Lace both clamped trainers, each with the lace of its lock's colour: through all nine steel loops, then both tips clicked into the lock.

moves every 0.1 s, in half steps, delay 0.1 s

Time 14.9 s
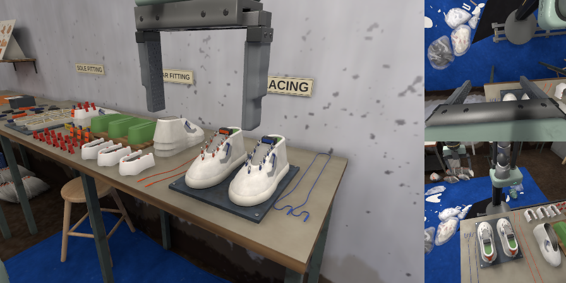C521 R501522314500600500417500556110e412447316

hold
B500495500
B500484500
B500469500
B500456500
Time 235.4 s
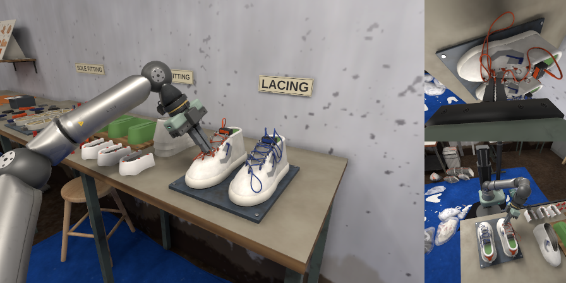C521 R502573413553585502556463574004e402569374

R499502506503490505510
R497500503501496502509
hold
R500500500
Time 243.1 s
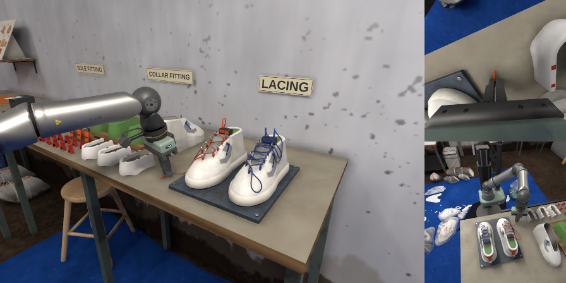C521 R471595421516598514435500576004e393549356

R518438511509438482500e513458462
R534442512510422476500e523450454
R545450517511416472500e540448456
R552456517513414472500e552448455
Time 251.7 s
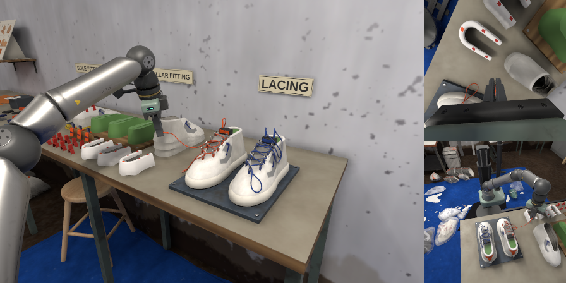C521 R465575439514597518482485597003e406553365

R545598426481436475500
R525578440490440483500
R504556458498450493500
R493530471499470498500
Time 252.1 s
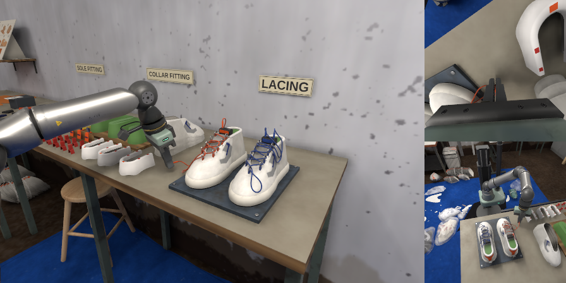C521 R472594425522596517441499580003e391555360

R488512483498490500510
R489502493
hold
hold
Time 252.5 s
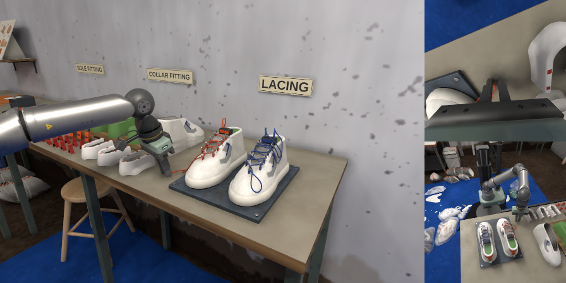C521 R470596422521596518434500575013e388552355

R500498500500502502500e502504507
R500486500491500512500e531498518
R503472503483500519500
R524472518492500508500
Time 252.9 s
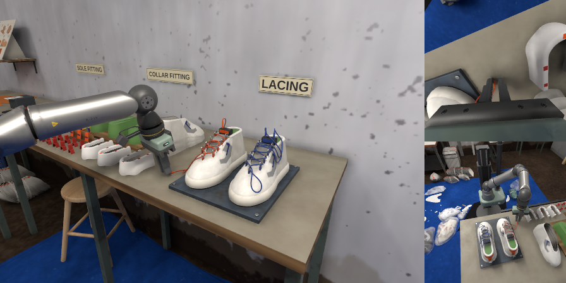C521 R470594422515598514434500575013e390552357

R538480532503500497500
R529492526505500495500
hold
hold
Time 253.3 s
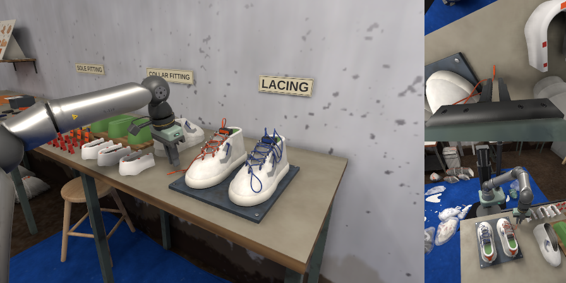C521 R476591427515598513434500575013e399552361

hold
R502512499500512498500
R503524497500522500500
R501528496500516500500
R502522499
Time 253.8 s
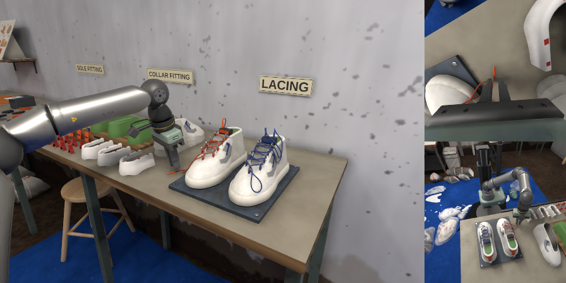C521 R476593426517598512440500580013e398553362

R500516500
R500510500e497508505
hold
hold
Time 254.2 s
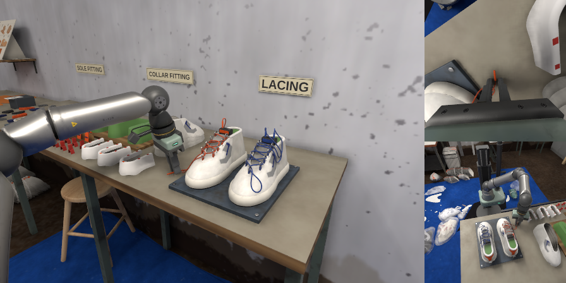C521 R476597426517598512442500582013e397555363

hold
R500500500500500500487
hold
hold
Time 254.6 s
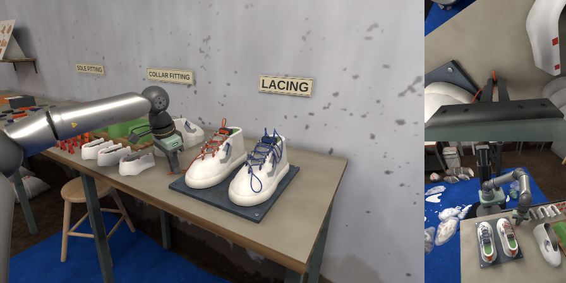C521 R476597426517598512442500582004e397555363

hold
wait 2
R500474500
R503446503502498499500
R521426513515492489500e512478486
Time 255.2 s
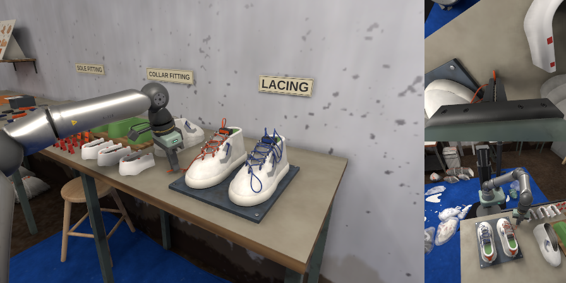C521 R476593426517598512442500582004e397555363

R538420528528486480500e504478483
R557422537533482473500
R571430532533480473500
R567440494519474480500
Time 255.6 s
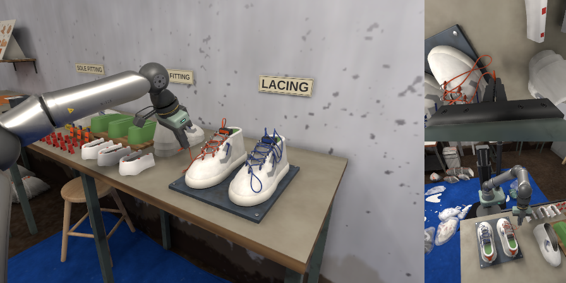C521 R486576432529590533433494574004e400549359

R557452452505474487500e525458465
R560470439506504499500e523476483
R567488444512542511500e521498507
R552496463516570518500e510522527
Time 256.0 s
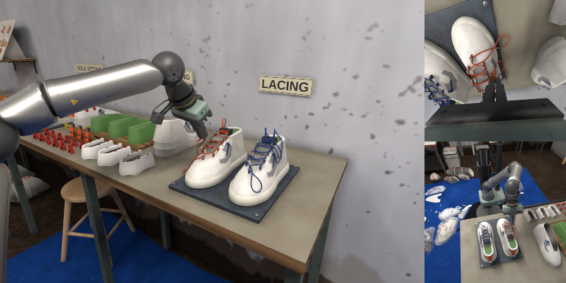C521 R500567423532585542430492571004e406542354

R529496482520584519500e500540541
R515498497520588519500e501548548
R515496499520590519500e511546546
R513496497519592517500e520548546
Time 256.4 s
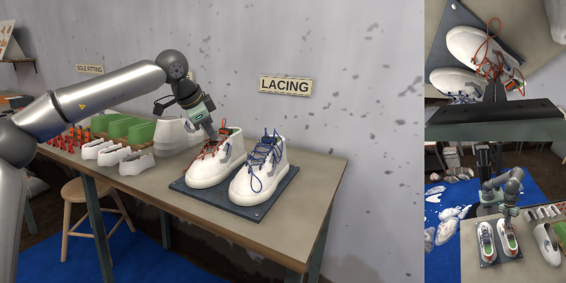C521 R507567420543585530487473595004e407549362

R512498495516592512500e530550546
R511500497511592507500e543548543
R511500497507588504500e555540536
R508508502505556503500
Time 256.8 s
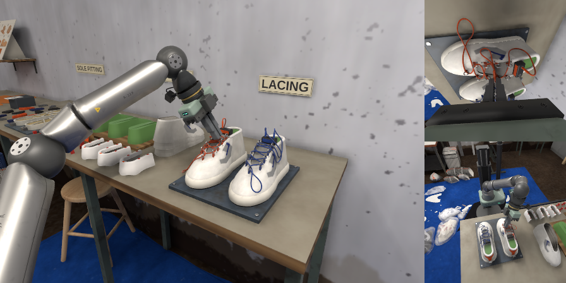C521 R509566419550587506553465577004e413560372

R503514505502520500500
R499510504
hold
hold
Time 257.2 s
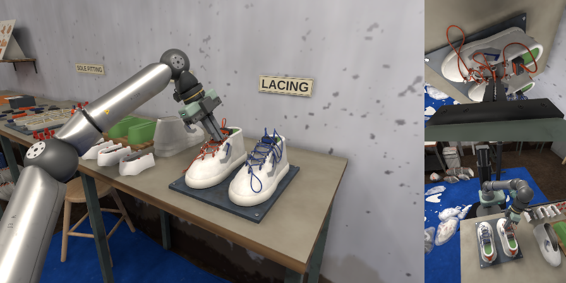C521 R510568419550587498565464566004e418564375

hold
R500500502
R497500505
R494500507
R492502506501498502500
